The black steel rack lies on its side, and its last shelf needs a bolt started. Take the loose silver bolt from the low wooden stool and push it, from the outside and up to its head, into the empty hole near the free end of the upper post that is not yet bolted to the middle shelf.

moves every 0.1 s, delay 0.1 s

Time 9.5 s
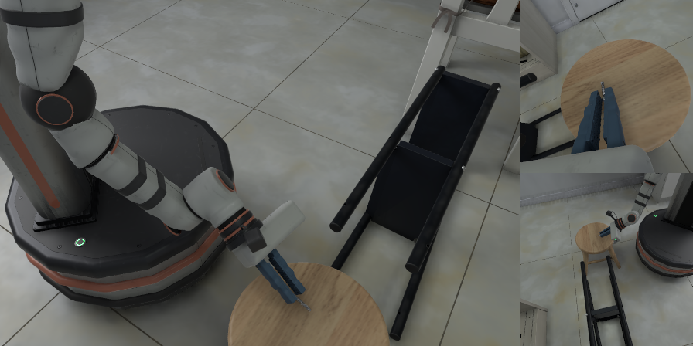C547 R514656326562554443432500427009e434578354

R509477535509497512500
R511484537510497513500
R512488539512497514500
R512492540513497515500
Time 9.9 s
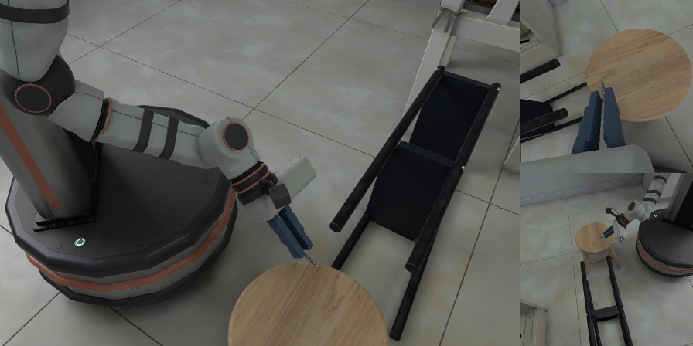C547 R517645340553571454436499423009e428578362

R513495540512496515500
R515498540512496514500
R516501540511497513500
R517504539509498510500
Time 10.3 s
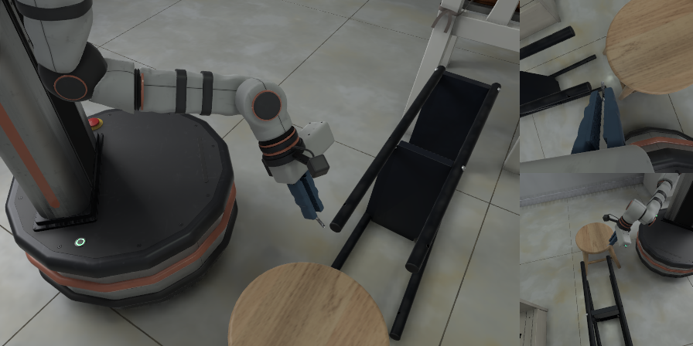C547 R523643358538588471441500420009e437580372

R517507535506498506500
R516510527503499503500
R515511519
R512509510
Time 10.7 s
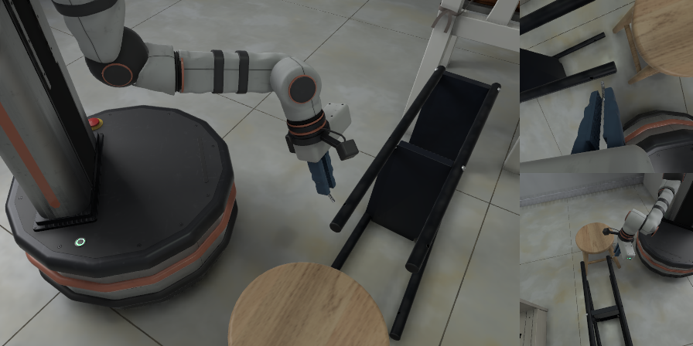C547 R530646373528594480443500418009e449580381

R507506503
R503503500
hold
hold
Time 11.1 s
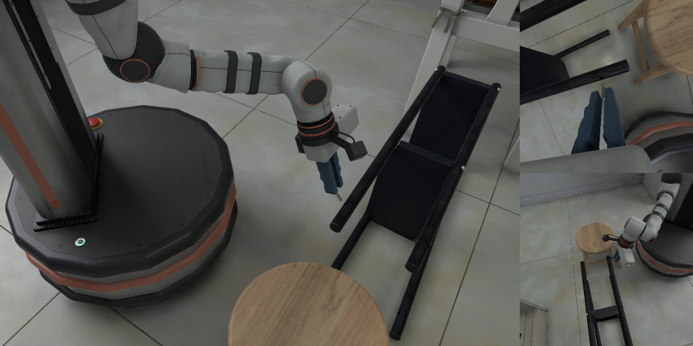C547 R534649375529594481443501418009e454579382

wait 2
R501500500
R502501500
R502502500
R502502499
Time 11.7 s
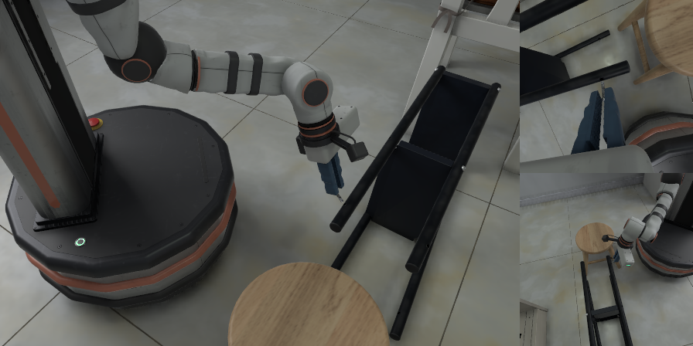C547 R534650375529594481443501418009e454579382

R502502499
R502502499
R502502499
R501502499
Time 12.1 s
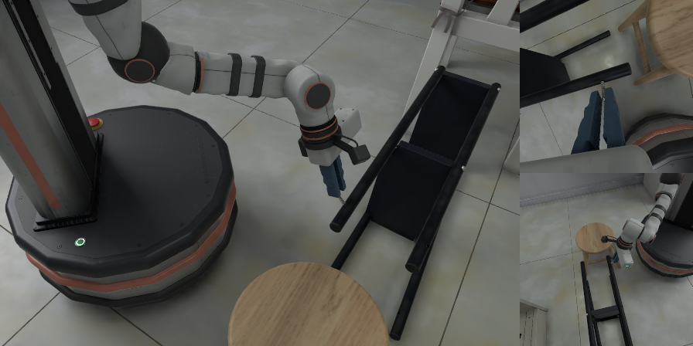C547 R535651374529594481443501418009e456579381

R502502499
R503502499
R503503498
R503503498
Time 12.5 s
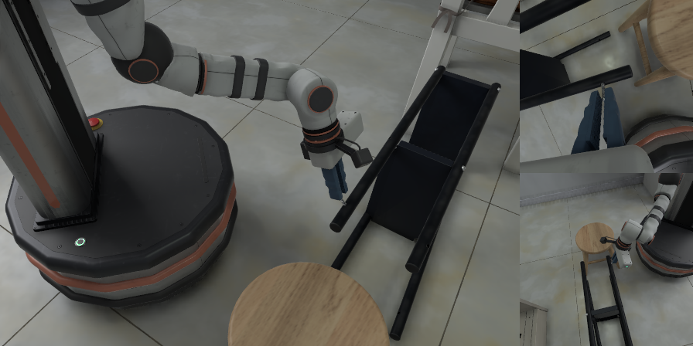C547 R536652374529594481443501418009e457579381

R503503499
R502503499
R502503498
R503503498
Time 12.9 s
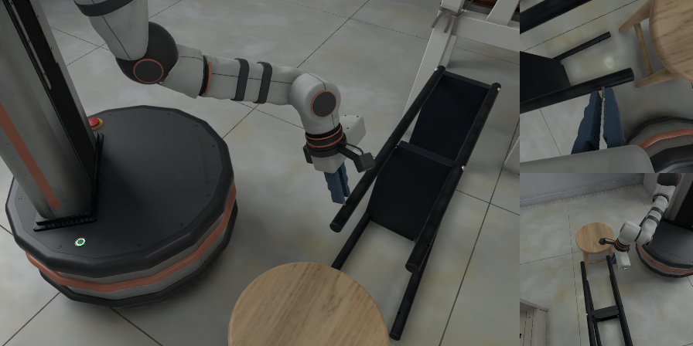C547 R537654373529594481443501418009e459579380

R503503498
R503503498
R503503499
R503503499
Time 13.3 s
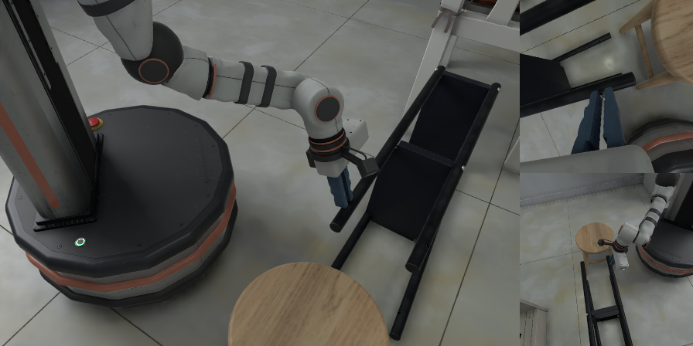C547 R539655372529594481443501418009e461579379

R502503499
R502502499
R501501499
hold
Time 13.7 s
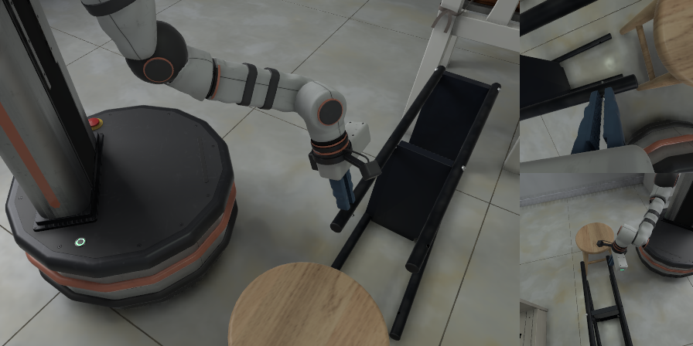C547 R540656372529594481443501418009e463578379

R500500500
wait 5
R500500500500500500510
hold
hold
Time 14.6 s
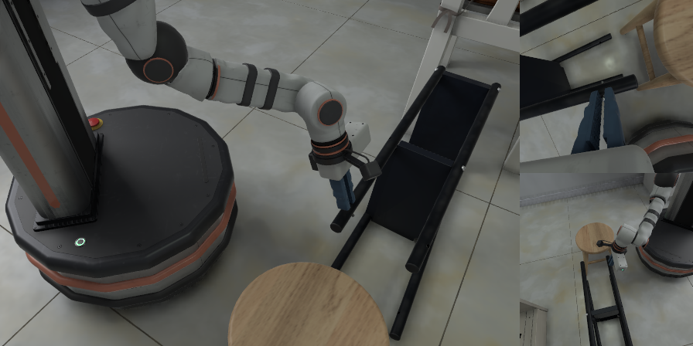C547 R540656371529594481443501418009e463578379

hold
R500500501500500500510
hold
R499500500500500500540
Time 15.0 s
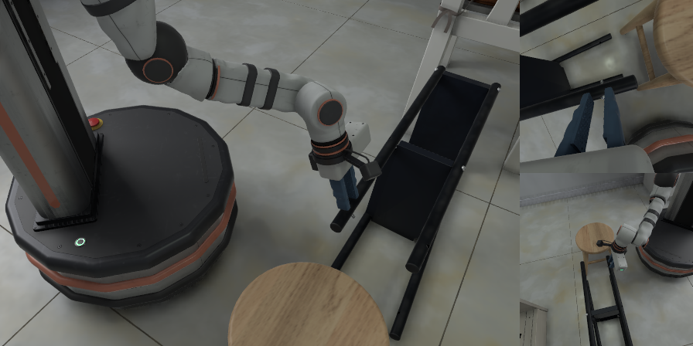C547 R540656371529594481443501418023e463578379

R497497500500500500540
R493492501500500500540
R488483501500500500526
R483472500
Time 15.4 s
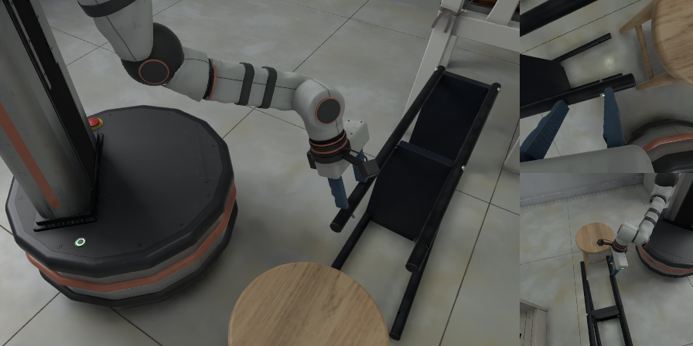C547 R538655372529594481443501418070e460579379

R482467498
R484467496
R487471496
R489477496
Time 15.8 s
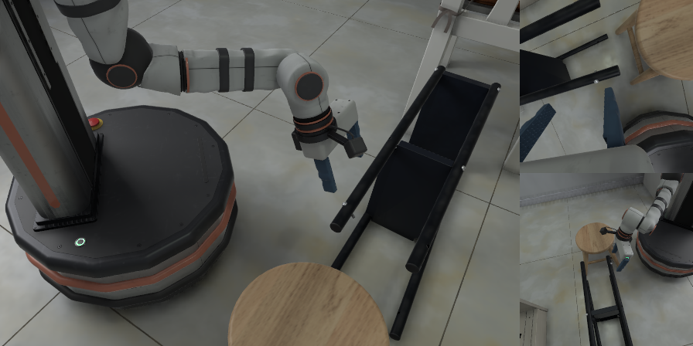C547 R531641371530594482443502418096e449580379

R492483496
R496489497
R498494499
hold
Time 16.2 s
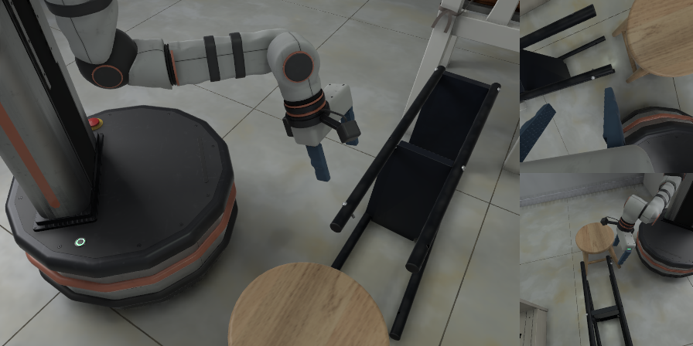C547 R528633369529594482443502418096e445580379

hold
hold
hold
hold
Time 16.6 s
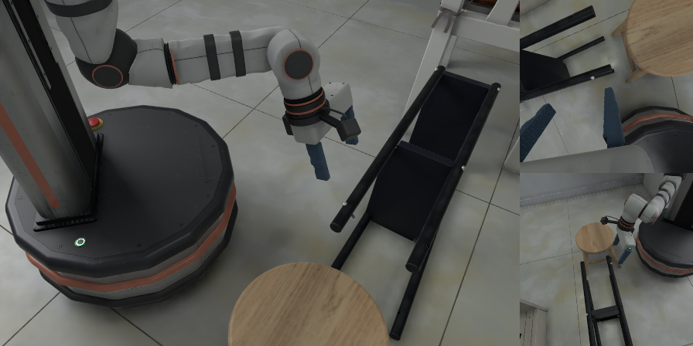C547 R527633369529594481443501418096e445580380

hold
hold
hold
hold
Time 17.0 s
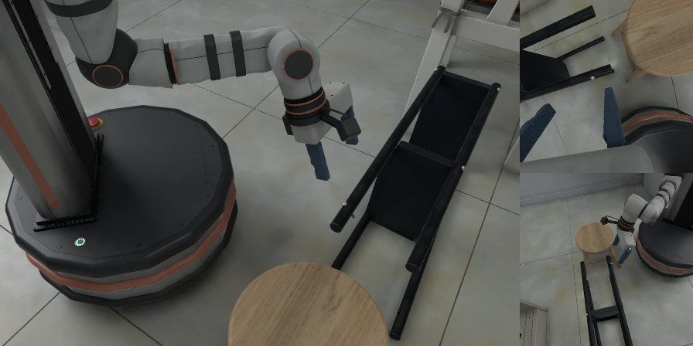C547 R527633369529594481443501418096e445580380

done
